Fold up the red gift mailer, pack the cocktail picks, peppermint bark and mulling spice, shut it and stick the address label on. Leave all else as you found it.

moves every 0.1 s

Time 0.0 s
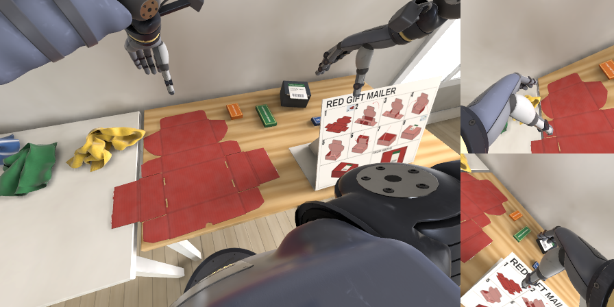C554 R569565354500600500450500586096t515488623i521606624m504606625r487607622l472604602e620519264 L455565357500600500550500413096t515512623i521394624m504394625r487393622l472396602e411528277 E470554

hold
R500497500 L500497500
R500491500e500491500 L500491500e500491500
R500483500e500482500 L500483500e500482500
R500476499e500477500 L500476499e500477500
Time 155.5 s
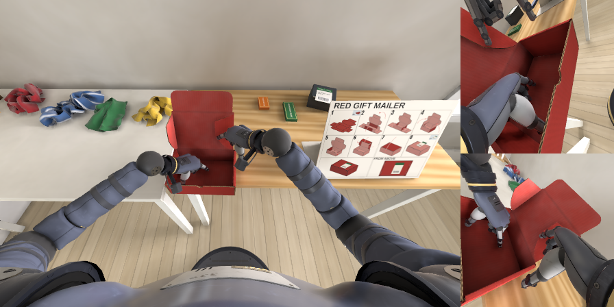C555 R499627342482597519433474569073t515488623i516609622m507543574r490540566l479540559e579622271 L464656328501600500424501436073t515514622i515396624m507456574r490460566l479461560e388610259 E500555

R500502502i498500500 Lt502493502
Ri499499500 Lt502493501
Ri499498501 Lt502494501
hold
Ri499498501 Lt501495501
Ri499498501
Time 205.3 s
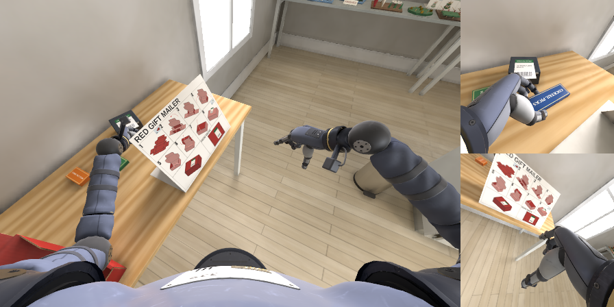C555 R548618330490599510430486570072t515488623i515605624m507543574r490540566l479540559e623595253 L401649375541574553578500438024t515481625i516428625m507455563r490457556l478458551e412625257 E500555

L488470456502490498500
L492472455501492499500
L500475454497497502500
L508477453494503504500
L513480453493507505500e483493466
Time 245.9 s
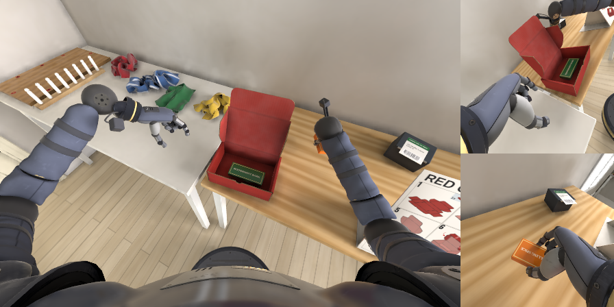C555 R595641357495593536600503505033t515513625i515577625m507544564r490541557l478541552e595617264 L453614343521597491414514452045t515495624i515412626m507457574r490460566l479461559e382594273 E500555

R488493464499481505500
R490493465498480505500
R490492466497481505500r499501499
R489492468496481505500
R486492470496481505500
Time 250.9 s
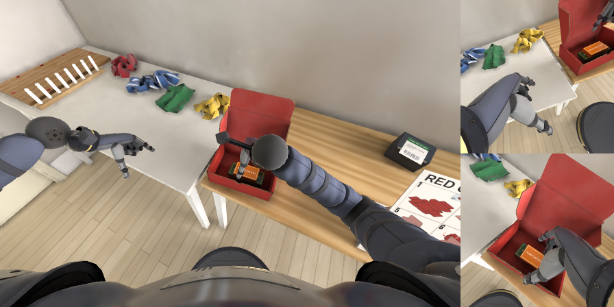C555 R508621324474597496520509597062t514495624i515599625m507543574r490541564l478540557e581615281 L424622325530592475463488408072t515512623i515394624m507457574r490460566l479461559e363572244 E500555

Rr500500502 L496501497
Rl500500502 L500500500
Rr500499501l500500501
R500500500
Rl501499501
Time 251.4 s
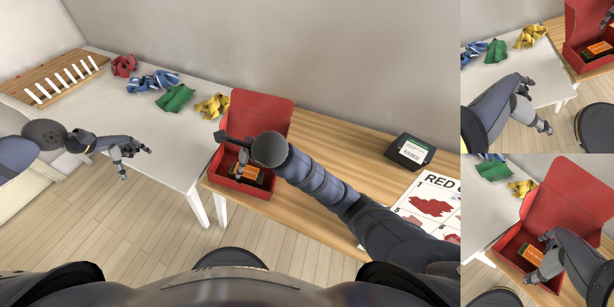C555 R507620323475597495518510598062t514495624i515599625m507543574r490540566l478540559e580614282 L422622324531592475465486407072t515512623i515394624m507457574r490460566l479461559e362570243 E500555

B499500497
R501500500 B495500485
B489500467
L502499499 B483501450
R503499498 L503498499 B480501438
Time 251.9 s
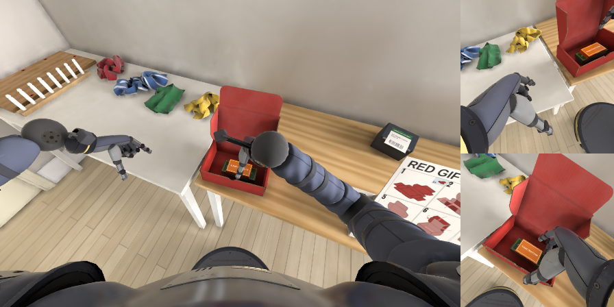C556 R507620323475597494518511598062t515495624i515599625m507543574r490540566l479539560e581614282 L423623324531592474465486407072t515512623i515394624m507457574r490460566l479461559e363570243 E500555

B478501432
B477501431
B478501434
B480501441
B485501454
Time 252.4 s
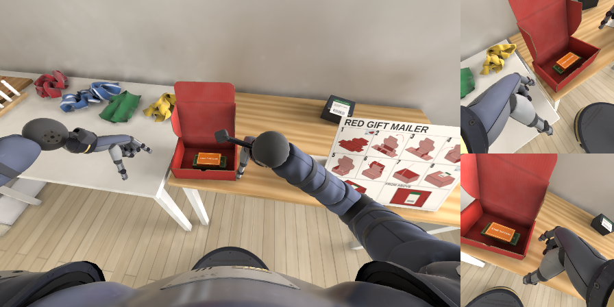C555 R507620323474597495518510598062t514495624i515599625m507543574r490540566l479539560e581614282 L423622324531592475465486407072t515512623i515394624m507457574r490460566l479461559e362571244 E500555

R499500500 B490500470
L499501501
R497501501 L497501501
L498501500
hold
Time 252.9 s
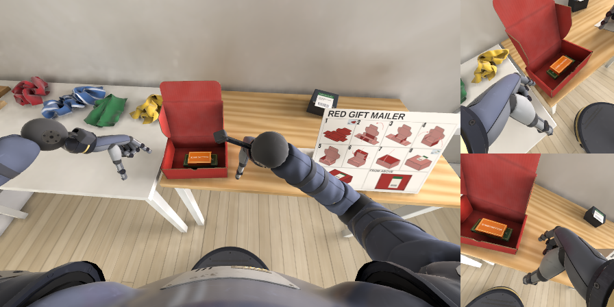C556 R507620323474597495518510598062t514495624i515599625m507543574r490540566l479539560e581614282 L423623324531592475465486407072t515512623i515394624m507457574r490460566l479461559e362570243 E500555

hold
hold
hold
R500500501
hold
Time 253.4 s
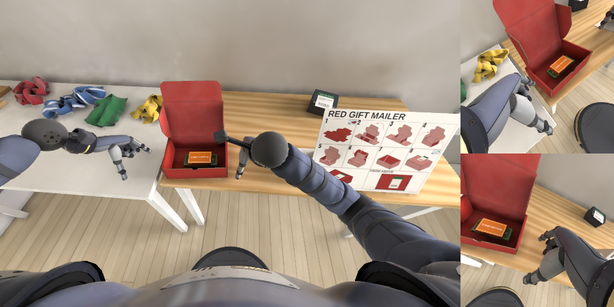C555 R507620323474597495518510598062t514495624i515599625m507543574r490540566l479539560e581614282 L423623324531592475465486407072t515512623i515394624m507457574r490460566l479461559e362570243 E500555

hold
hold
R505494510501494500500t501493499i501507498
R509489520503488499500
R512484527504485499500
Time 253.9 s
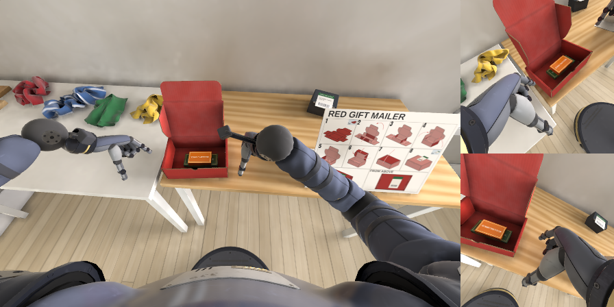C555 R509618327476597494510508599070t515489623i515604624m507543574r490540566l479539560e584612284 L423623324531592475465486407072t515512623i515394624m507457574r490460566l479461559e362570243 E500555

R513483530504483499500
R513481532505481499500 L501501500
R512481533505481499500
R510481533505481499500
R509481533505481500500 L501500501
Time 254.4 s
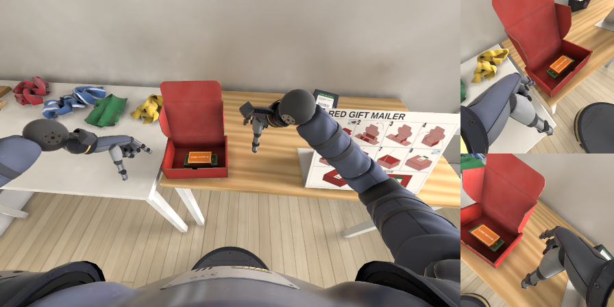C555 R515608344480598494477501597072t516488623i516606624m507543574r490540566l479539560e592602289 L423623324531592475465486407072t515512623i515394624m507457574r490460566l479461559e362571243 E500555

R507481534505481500500 L501501501
R507480535505481500500
R506480535505481500500 L501501500
R505480534505481500500 L501501500
R503482534504480501500 L502501501
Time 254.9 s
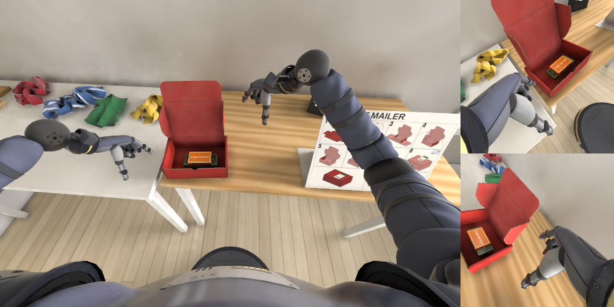C555 R519598363482598496445493583072t516488623i516606624m507543574r490540566l479539560e592592297 L423623324531592475465486407072t515512623i515394624m507457574r490460566l479461559e363572244 E500555

R502484533504480501500 L502502501
R500488531504481501500 L503503501
R497491528504481501500 L505504501
R492493527503480501500 L507505502
R487494525503481501500 L508506502
